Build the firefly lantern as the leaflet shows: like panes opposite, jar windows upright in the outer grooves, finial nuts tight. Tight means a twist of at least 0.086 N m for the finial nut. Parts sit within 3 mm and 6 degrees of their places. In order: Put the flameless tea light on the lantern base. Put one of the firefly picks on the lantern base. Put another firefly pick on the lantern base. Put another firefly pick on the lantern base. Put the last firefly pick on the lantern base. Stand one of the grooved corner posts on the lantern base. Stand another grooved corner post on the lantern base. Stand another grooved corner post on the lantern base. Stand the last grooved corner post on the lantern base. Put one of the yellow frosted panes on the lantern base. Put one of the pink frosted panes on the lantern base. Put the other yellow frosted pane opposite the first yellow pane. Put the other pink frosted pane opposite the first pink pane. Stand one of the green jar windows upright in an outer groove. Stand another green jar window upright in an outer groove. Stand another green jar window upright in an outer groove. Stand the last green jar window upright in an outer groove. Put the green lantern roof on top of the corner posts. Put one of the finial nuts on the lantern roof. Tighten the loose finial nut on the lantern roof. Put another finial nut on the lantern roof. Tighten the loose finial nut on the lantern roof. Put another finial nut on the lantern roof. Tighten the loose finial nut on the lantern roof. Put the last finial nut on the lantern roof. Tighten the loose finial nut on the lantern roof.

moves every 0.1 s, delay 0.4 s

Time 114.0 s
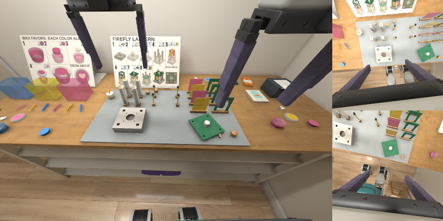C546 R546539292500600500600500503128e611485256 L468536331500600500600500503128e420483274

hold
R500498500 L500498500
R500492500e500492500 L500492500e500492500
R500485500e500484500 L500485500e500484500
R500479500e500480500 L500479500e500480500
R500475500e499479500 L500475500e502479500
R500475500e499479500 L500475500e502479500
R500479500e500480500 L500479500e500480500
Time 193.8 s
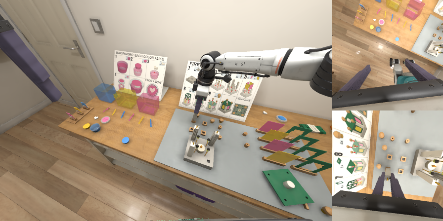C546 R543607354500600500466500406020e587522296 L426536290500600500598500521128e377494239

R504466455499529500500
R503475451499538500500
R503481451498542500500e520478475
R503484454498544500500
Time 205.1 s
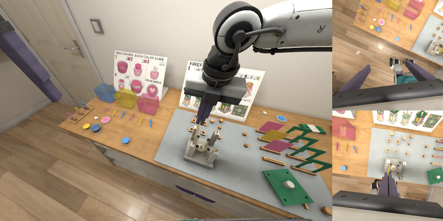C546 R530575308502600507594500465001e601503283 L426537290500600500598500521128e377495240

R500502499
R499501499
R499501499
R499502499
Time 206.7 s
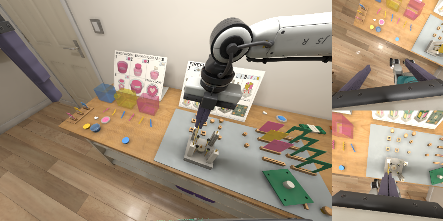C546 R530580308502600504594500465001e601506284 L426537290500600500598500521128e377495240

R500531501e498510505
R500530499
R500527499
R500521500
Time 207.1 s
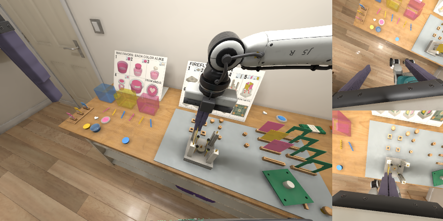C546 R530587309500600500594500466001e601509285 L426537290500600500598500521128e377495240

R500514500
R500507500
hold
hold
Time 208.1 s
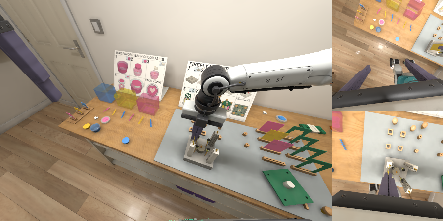C546 R530603309500600500594500466001e600516289 L426536290500600500598500521128e377495240

R509475500500502500500
R529479499500507500500
R547487499500512500500e537499470
R555495499500519500500e539504465
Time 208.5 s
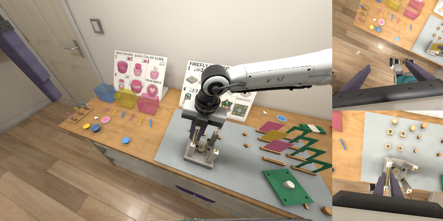C546 R530602309500600500594500466018e600516288 L426536290500600500598500521128e377495240

R556499499500524500500e537509463
R555502499499528499500e534512463
R556503499499532499500e529514463
R556503499500534499500e526515461
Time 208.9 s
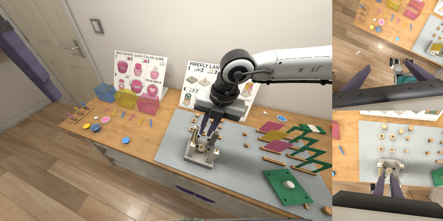C546 R542593309500600501590501457018e611513280 L426537290500600500598500521128e377495240

R556502499500534499500
R556503500500535499500
R556503500499534500500
R556503499499533499500
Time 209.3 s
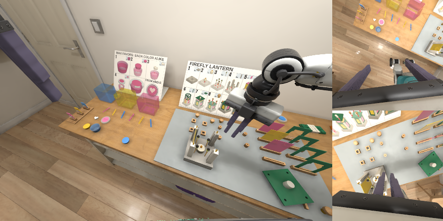C546 R567593308500600500564501423018e627519262 L426537290500600500598500521128e377495240

R556503499500531499500
R556504500500527499500
R553507500500522499500
R546511500500516499500
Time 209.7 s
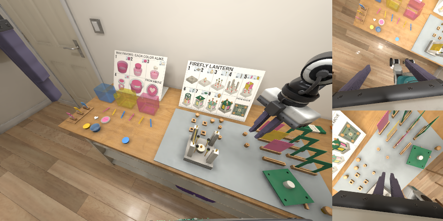C546 R592594308499600500516500401018e635527246 L426536290500600500598500521128e377495240

R536515500500510499500
R522518500
R511515500
R504508501
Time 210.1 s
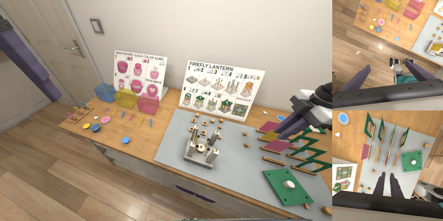C546 R616596307499600500474500403018e638533235 L426536290500600500598500521128e377495240

hold
hold
R500499500
hold
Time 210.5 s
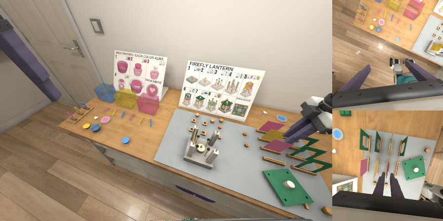C546 R627603307499600500466500406018e638535232 L426536290500600500598500521128e377494240

hold
R501508500500501500500
R501516500
R501516500500501500500
R501513500
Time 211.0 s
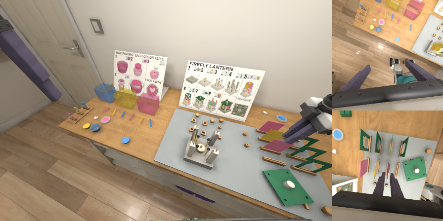C546 R628604307500600500466500406018e638535232 L426536290500600500598500521128e377494240

R500507499
R500502500
hold
hold
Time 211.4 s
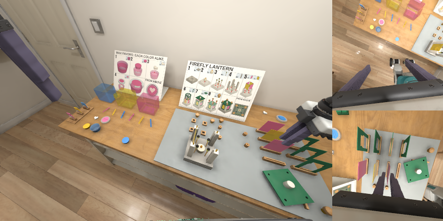C546 R628609307500600500465500406018e638535233 L426536290500600500598500521128e377494240

R500500500500500500482
hold
hold
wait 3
R500498500
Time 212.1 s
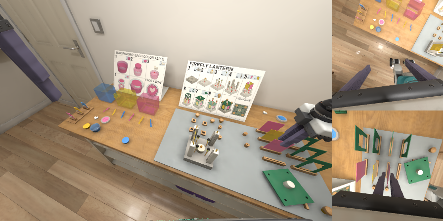C546 R628611307500600500464500407018e638536233 L426536290500600500598500521128e377494240

R500489500
R498479500
R487471501
R475467503
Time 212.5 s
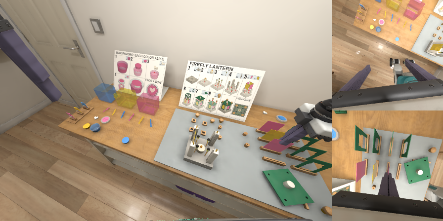C546 R628611307500600500464500407001e638536233 L426536290500600500598500521128e377494240

R462469504499500499500
R453473505e496484520
R449477505499500499500e494480524
R448478505e491477528
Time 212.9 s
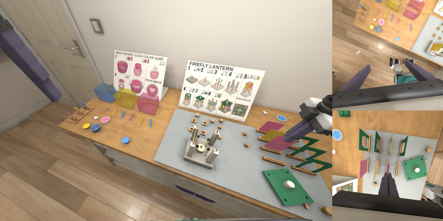C546 R626602307500600500464500407001e638535233 L426536290500600500598500521128e377494240

R448478505499500499500
R448478505
R448479505500499499500
R448479505500499499500
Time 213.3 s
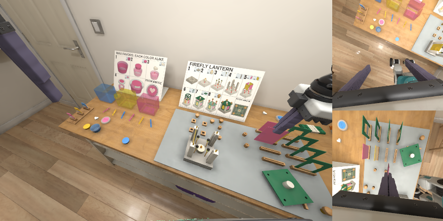C546 R606590309502600500464500407001e636529241 L426537290500600500598500521128e377495240

R448479505499500499500e473472533
R448479506e469472532
R447480506500500500500e466475531
R447484505500499500500e464479529
